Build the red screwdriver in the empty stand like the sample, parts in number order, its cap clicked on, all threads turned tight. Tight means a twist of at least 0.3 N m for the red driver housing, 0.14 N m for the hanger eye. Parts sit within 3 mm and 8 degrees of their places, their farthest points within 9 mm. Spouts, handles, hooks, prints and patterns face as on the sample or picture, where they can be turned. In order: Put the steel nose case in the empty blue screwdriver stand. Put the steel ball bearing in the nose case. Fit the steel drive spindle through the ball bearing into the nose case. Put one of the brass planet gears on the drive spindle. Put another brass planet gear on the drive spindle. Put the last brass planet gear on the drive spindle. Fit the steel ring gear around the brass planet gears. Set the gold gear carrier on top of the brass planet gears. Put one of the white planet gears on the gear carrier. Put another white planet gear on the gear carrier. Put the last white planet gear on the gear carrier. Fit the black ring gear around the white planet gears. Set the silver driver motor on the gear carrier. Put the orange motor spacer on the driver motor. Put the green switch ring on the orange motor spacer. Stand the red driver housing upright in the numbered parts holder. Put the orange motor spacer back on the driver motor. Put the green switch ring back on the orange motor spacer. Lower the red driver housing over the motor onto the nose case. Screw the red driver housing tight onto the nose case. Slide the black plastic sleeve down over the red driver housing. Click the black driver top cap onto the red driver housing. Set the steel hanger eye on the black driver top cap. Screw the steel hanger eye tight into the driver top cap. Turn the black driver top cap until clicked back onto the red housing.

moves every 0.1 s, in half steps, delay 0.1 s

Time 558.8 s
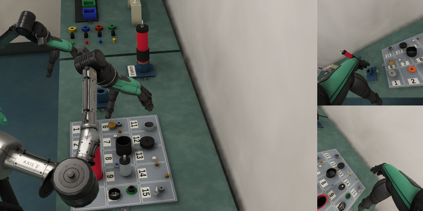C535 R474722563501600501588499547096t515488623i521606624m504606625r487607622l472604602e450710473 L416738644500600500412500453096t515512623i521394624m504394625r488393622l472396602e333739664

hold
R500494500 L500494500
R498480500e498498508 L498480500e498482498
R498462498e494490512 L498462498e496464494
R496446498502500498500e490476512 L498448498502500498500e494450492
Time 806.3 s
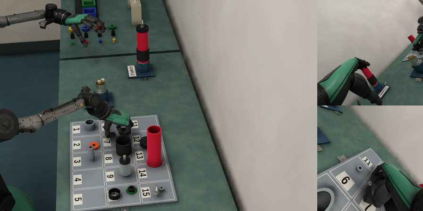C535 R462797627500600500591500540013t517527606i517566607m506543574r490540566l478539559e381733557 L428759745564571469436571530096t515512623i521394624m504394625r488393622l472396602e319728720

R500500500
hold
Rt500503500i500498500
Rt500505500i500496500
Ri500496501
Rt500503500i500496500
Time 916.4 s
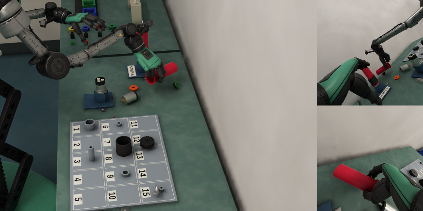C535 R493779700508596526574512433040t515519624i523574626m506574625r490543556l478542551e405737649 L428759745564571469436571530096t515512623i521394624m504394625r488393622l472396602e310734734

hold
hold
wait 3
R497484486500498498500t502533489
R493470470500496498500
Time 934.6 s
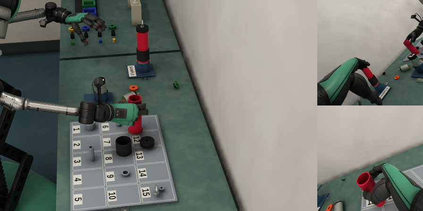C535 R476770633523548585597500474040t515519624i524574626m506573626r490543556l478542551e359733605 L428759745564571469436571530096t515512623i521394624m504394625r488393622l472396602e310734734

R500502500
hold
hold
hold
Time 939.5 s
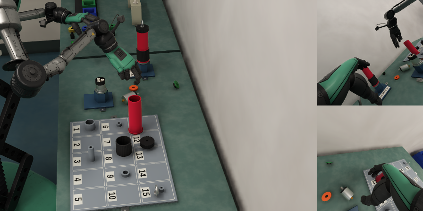C535 R470758667502595530578517440066t515506624i524587626m506587626r490540566l479539560e397718596 L428759745564571469436571530096t515512623i521394624m504394625r488393622l472396602e310734734

R500546556474514513500
R500546554472514513500
R502548554472514511500
R502548552474512509500
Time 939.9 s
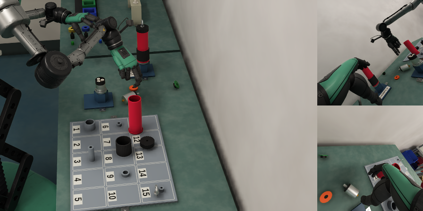C535 R470768677496599511570511429066t515506624i524587626m506587626r490540566l479539560e414718611 L428759745564571469436571530096t515512623i521394624m504394625r488393622l472396602e310734734

R500554546476510509500
R499558536478510507500
R499554524484508505500
R498544512490504502500
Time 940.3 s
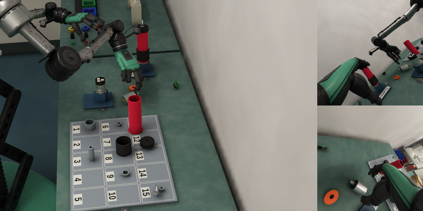C535 R470779685490599494564502423066t515506624i524587626m506587626r490540566l479539560e418724630 L428759745564571469436571530096t515512623i521394624m504394625r488393622l472396602e310734734

R498524504496502502500
R500508500
R500500498500500500500
hold
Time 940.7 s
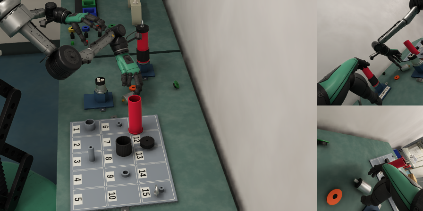C535 R470784686489599492563501422066t515506624i524587626m506587626r490540566l479539560e418726636 L428759745564571469436571530096t515512623i521394624m504394625r488393622l472396602e310734734

hold
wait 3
R502514500t500505500i500496500m500495500
R504528500
R502536500t499505500i500496500m500495500
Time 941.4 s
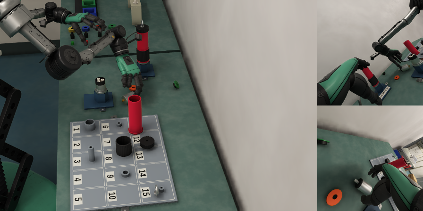C535 R470786686489599491563500422062t516508624i524585626m506585626r490540566l479539560e418726636 L428759745564571469436571530096t515512623i521394624m504394625r488393622l472396602e310734734

R500534500t499500500i500501500m500499500
R500530500t500508500i499496500m500495499r500500499l500500499
R500522500t500501500i500498500m500498500r500500501l501500500
Rt500506500i500497500m500496499r499500500
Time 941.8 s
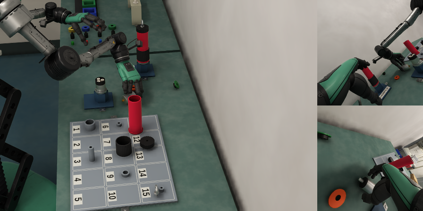C535 R470793686489599491563500422052t515514625i523581626m506580625r490540565l479539559e416728638 L428759745564571469436571530096t515512623i521394624m504394625r488393622l472396602e310734734

Rt500499500m500501500r500500501
hold
R500500500
Rt500503500i500497500m500497500
Rt500505500i500495500m500495500
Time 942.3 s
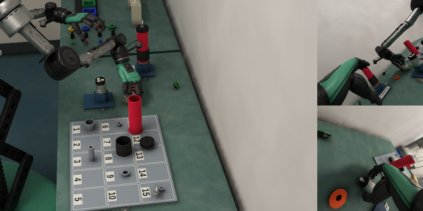C535 R470793686489599491563500422051t515514625i524580626m506580625r490540566l479539560e416728638 L428759745564571469436571530096t515512623i521394624m504394625r488393622l472396602e310734734

Rt500505500i500495500m500495500
Rt500505500i500494500m500495500
Rt500504500i500494500m500495500
Rt500504500i500494500m500495500
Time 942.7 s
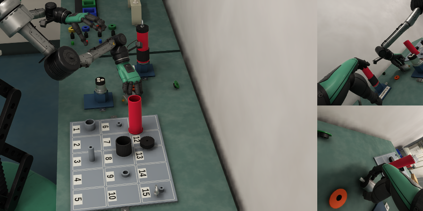C535 R470793686489599491563500422038t515520625i524573626m506573625r490540566l479539560e416728638 L428759745564571469436571530096t515512623i521394624m504394625r488393622l472396602e310734734

Rt500505500i500494500m500495500
Rt500500499i500498500m500495500
Rt500507499i500496499m500497499r500500499
Rt502521495i499490497m500492497r500500497l500500498
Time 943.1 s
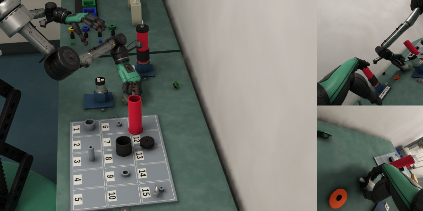C535 R470793686489599491563500422033t515520625i524569626m506569626r490540566l479539560e416728638 L428759745564571469436571530096t515512623i521394624m504394625r488393622l472396602e310734734

Rt503533489i498485495m500487494l500500497
Rt503535488i498483495m499485494r500500497
Rt503535487i498482494m499484493r500500497l501500497
Rr500500497
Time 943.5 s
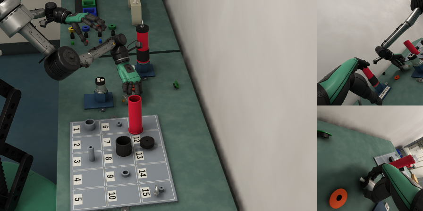C535 R470794686489599491563500422030t515524624i524568625m506568625r490540563l479539557e416728638 L428759745564571469436571530096t515512623i521394624m504394625r488393622l472396602e310734734

Ri497482494r500500497l501501498
Rr500500497l500500498
hold
Rr500501497l500500498
hold
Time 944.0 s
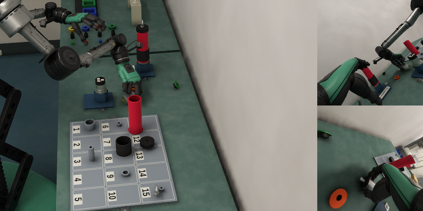C535 R470794686489599491563500422029t515524624i524568625m506568625r490540559l479539553e416728638 L428759745564571469436571530096t515512623i521394624m504394625r488393622l472396602e310734734

hold
Rr499501499l500501499
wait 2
R500486500r500502499l500501499
R500472500
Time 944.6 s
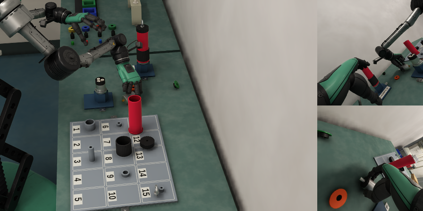C535 R470793686489599491563500422029t515524624i524568625m506568625r490542556l478541551e416728638 L428759745564571469436571530096t515512623i521394624m504394625r488393622l472396602e310734734

R500462500
R498462500
R500464500e512488492
R500468500
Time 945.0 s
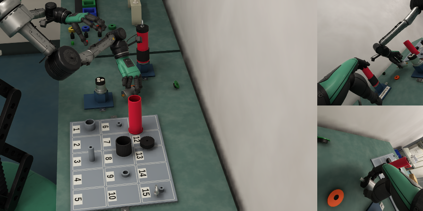C535 R470786686489599492563500422029t515524624i524568625m506568625r490543556l478541551e417727636 L428759745564571469436571530096t515512623i521394624m504394625r488393622l472396602e310734734

R500480500
hold
hold
hold
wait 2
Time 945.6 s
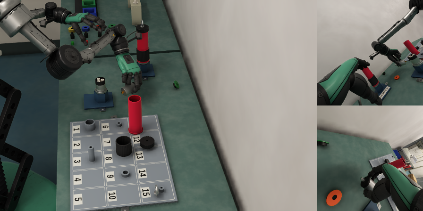C535 R470783686489599491563500422029t515524624i524568625m506568625r490543556l478541551e418726635 L428759745564571469436571530096t515512623i521394624m504394625r488393622l472396602e310734734

hold
R498492500504494500500
R496488498508486502500
R494482498510478502500
R494478498512474502500
R494476498514472501500
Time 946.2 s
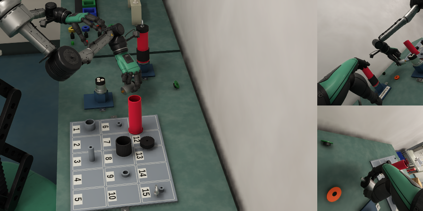C535 R470782686489599495569504428029t515524624i524568625m506568625r490543556l478541551e418724631 L428759745564571469436571530096t515512623i521394624m504394625r488393622l472396602e310734734

R494476496516470503500
R492478498516470501500
R492478498516470501500
R492478498514470499500
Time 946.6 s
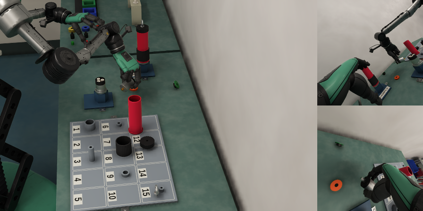C535 R469777686488599503582512445029t515524624i524568625m506568625r490543556l478541551e418720620 L428759745564571469436571530096t515512623i521394624m504394625r488393622l472396602e310734734

R494476498514472499500e500462450
R492476498516472499500
R492476498516472499500
R492478498516470497500
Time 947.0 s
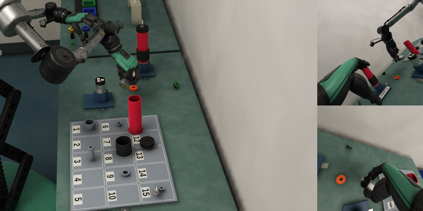C535 R467773686487599511592516464029t515524624i524568625m506568625r490543556l478541551e417713610 L428759745564571469436571530096t515512623i521394624m504394625r488393622l472396602e310734734

R494478500516470495500
R492478498516472495500
R492478498516472495500
R492478498516472495500
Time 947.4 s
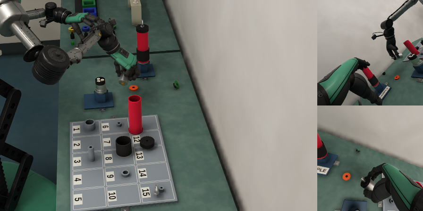C535 R466769686487597519598516486029t515524624i524568625m506568625r490543556l478541551e414708601 L428759745564571469436571530096t515512623i521394624m504394625r488393622l472396602e310734734

R494478498516472495500
R494478498516472493500
R492478498516472493500
R492478498516472493500e471490473
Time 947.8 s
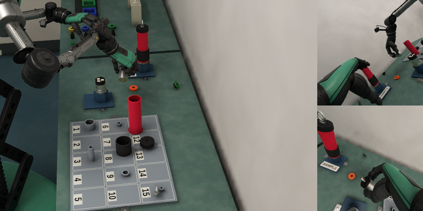C535 R464764686486595527599512508029t515524624i524568625m506568625r490543556l478541551e407707595 L428759745564571469436571530096t515512623i521394624m504394625r488393622l472396602e310734734

R492478498518472493500e473486475
R490478498520474493500
R488480498522478495500e463504481
R484486497524484499500e458516488
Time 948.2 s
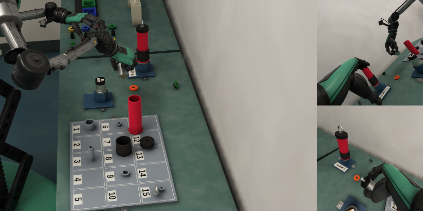C535 R463760686485592536596505528029t515524624i524567625m506568625r490543556l478541551e401705589 L428759745564571469436571530096t515512623i521394624m504394625r488393622l472396602e310733734

R482490497526488505500e458516488
R480492497526494509500e458518492
R480494497526496511500t505534487m499484494e458526498
R480496497526498511500e460522499
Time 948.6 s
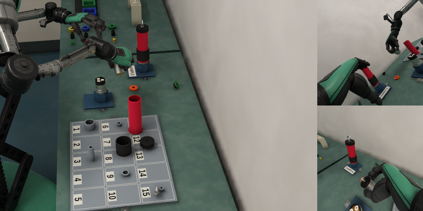C535 R459757685479584550593501537029t515524624i524567625m506568625r490543556l478541551e392708587 L428759745564571469436571530096t515512623i521394624m504394625r488393622l472396602e310734734

R480498497527498513500
R478498497527498513500
R478498497527498513500
R478496497528498511500
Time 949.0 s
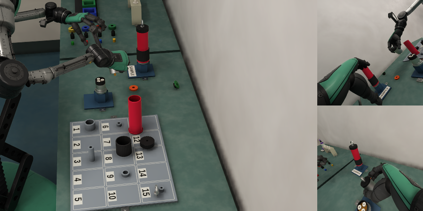C535 R455757685472572564592502539029t516524624i523568625m506568625r490543556l478541551e385712587 L428759745564571469436571530096t515512623i521394624m504394625r488393622l472396602e310734734

R478496497528498511500
R478498497526498511500
R478498497527498513500
R478496499526498511500
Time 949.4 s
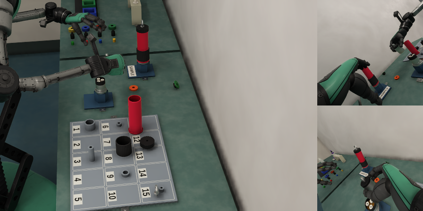C535 R450756685466556576591501540029t516524624i523568625m506568625r490543556l478541551e377718589 L428759745564571469436571530096t515512623i521394624m504394625r488393622l472396602e310734734

R478498499528498511500
R478498497526498511500
R478500497526500511500
R482506499524500511500t503534487
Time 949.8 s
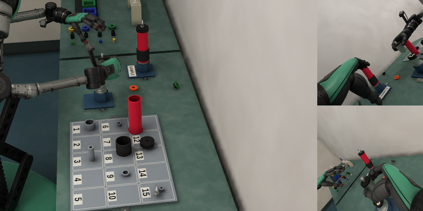C535 R445755685461537584591500542029t516524624i523568625m506568625r490543556l478541551e369725595 L428759745564571469436571530096t515512623i521394624m504394625r488393622l472396602e310734734

R484518499520498509500
R490524500512498506500
R494526500
R498516500
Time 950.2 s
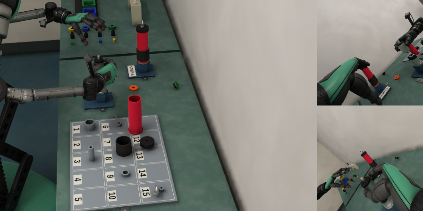C535 R442758685459522588591500542029t515524624i523568625m506568625r490543556l478541551e364730600 L428759745564571469436571530096t515512623i521394624m504394625r488393622l472396602e310734734

hold
R500500500
hold
hold
hold
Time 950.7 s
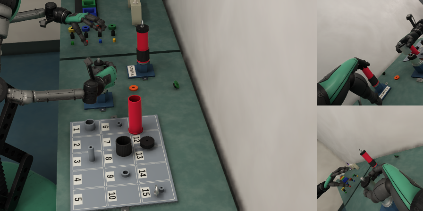C535 R442760685459522588591500542029t515524624i523568625m506568625r490543556l478541551e364731601 L428759745564571469436571530096t515512623i521394624m504394625r488393622l472396602e310734734

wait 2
R500502494500500498500
R500508490
R500510492498500498500
R500508496498500498500
R500504498
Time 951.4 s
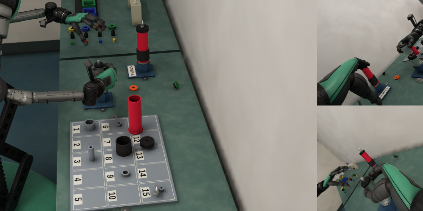C535 R442761684459523588591499542029t515524624i523568625m506568625r490543556l478541551e364731602 L428759745564571469436571530096t515512623i521394624m504394625r488393622l472396602e310734734

hold
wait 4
R500502500
R500506500
R498506500
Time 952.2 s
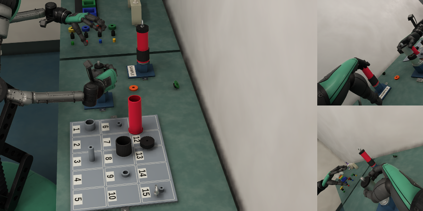C535 R442762684459524588591499542029t515524624i523568625m506568625r490543556l478541551e364731602 L428759745564571469436571530096t515512623i521394624m504394625r488393622l472396602e310734734

R498506500
hold
R500500500
hold
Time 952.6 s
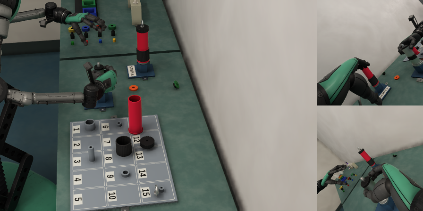C535 R442764684459524588591499542029t515524624i523568625m506568625r490543556l478541551e364732602 L428759745564571469436571530096t515512623i521394624m504394625r488393622l472396602e310734734

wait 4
R500500500
R500504500
R500506500
R500506500
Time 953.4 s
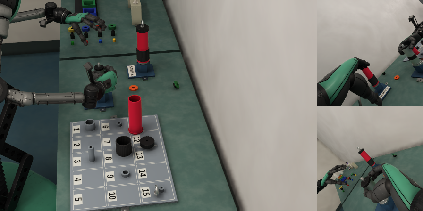C535 R442764684459524588591499542029t515524624i523568625m506568625r490543556l478541551e364732603 L428759745564571469436571530096t515512623i521394624m504394625r488393622l472396602e310734734

hold
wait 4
Rt501518496i499491498m500492498
Rt499500500i500499500m500499500
Rt500499500i500501500m500501500
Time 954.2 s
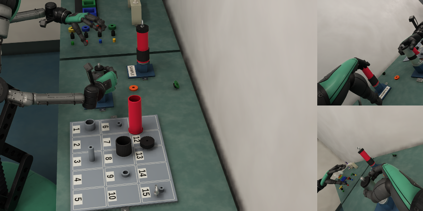C535 R442765684459524588591499542030t515523624i524568626m506569625r490543556l478541551e364732603 L428759745564571469436571530096t515512623i521394624m504394625r488393622l472396602e310734734

Rt500499500i500502500m500502500
Rt500499500i500502500m500502500
Rt500498500i500502500m500502500
Rt500493500i500507500m500508500r500498504l500499503
Rt500491500i500510500m500510500r500499504
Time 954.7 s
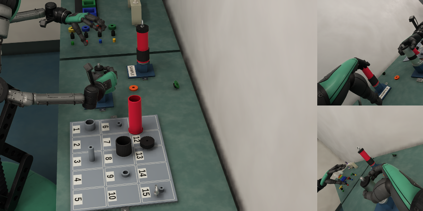C535 R442765684459524588591499542037t515520625i524571626m506572625r490543556l478541551e364732603 L428759745564571469436571530096t515512623i521394624m504394625r488393622l472396602e310734734

Rr500498507l501498506
Rt500497500r500500504l501499503
Rr500500503
Rr500500502l500500502
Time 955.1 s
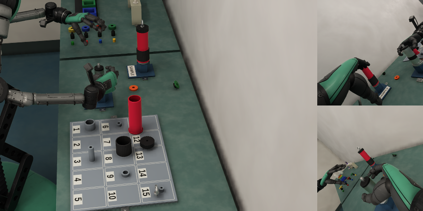C535 R442765684459524588591499542054t515512625i524581626m506581625r490541563l479539556e364732603 L428759745564571469436571530096t515512623i521394624m504394625r488393622l472396602e310734734

Rr500500502l500500503
Rr500500502l500500502
Rr500499501l500500502
Rr500499501
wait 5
R507496486
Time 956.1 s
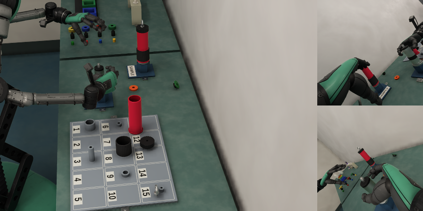C535 R442765684459524588591499542054t515512625i524581626m506581625r490540566l478539560e364732603 L428759745564571469436571530096t515512623i521394624m504394625r488393622l472396602e310734734

R515492469e509492486
R518488459e511488484
R518488459e511490486
R521486463
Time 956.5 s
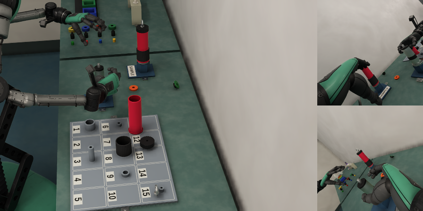C535 R445763678459524588591499542054t515512625i524581626m506581625r490540566l478539560e366731601 L428759745564571469436571530096t515512623i521394624m504394625r488393622l472396602e310734734

R521486465496500498500
R521478477486500495500
R523472485478500491500
R526468491474500489500
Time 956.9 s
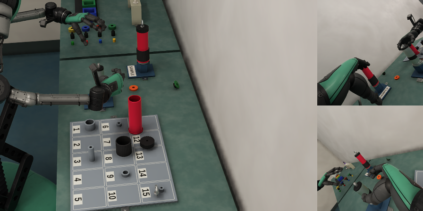C535 R449760671460530587591499542054t515512625i524581626m506581625r490540566l478539560e368728598 L428759745564571469436571530096t515512623i521394624m504394625r488393622l472396602e310734734

R528468491473500487500
R526470495473500487500
R526474497472500489500
R522480505472502491500
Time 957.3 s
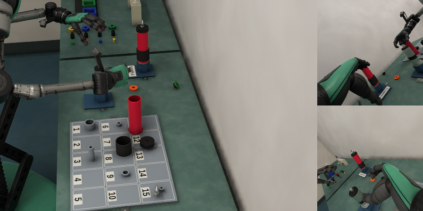C535 R455755669463549579591499542054t515512625i524581626m506581625r490540566l478539560e373721591 L428759745564571469436571530096t515512623i521394624m504394625r488393622l472396602e310734734

R523486515472504491500e531462477
R519494525470508491500e530476489
R517500533470510493500e530486497
R517504535470510493500e532494503
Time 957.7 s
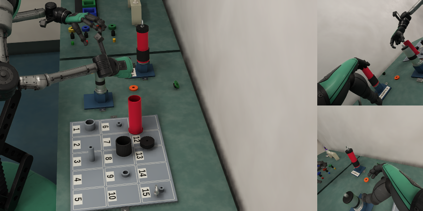C535 R459753672469567568592503539054t515512625i524581626m506581625r490540566l478539560e379714586 L428759745564571469436571530096t515512623i521394624m504394625r488393622l472396602e310734734

R517506537470512491500e540490505
R517508537470512491500
R517506537472512491500
R517506535472512491500
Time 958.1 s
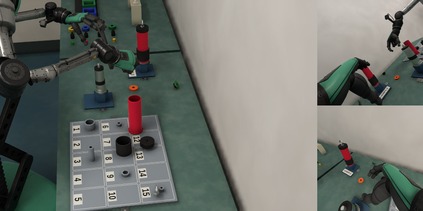C535 R463755680478581554595506531054t515512625i524581626m506581625r490540566l478539560e387711587 L428759745564571469436571530096t515512623i521394624m504394625r488393622l472396602e310734734

R517506535472514489500
R517506537472514489500
R517508537474516489500
R517510535474516489500
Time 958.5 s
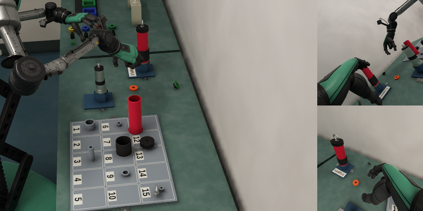C535 R467757687488591539598504521054t515512625i524581626m506581625r490540566l478539560e398712592 L428759745564571469436571530096t515512623i521394624m504394625r488393622l472396602e310734734

R515514533476518491500e562496542
R511518532478520495500
R509524530480524497500
R507526528482526499500
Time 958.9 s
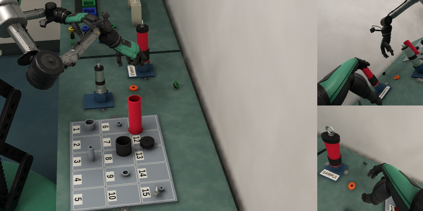C535 R470760693497597524600502507054t515512625i524581626m506581625r490540566l478539560e410712600 L428759745564571469436571530096t515512623i521394624m504394625r488393622l472396602e310734734

R505528526484526501500
R503530524486526501500
R501532524486526499500
R503530526486526499500
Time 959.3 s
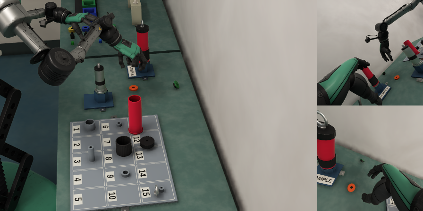C535 R472767698500599513599501488054t515512625i524581626m506581625r490540566l478539560e416716612 L428759745564571469436571530096t515512623i521394624m504394625r488393622l472396602e310734734

R503530528486526499500
R503532528488526498500
R501536526488524496500
R501546520490520496500
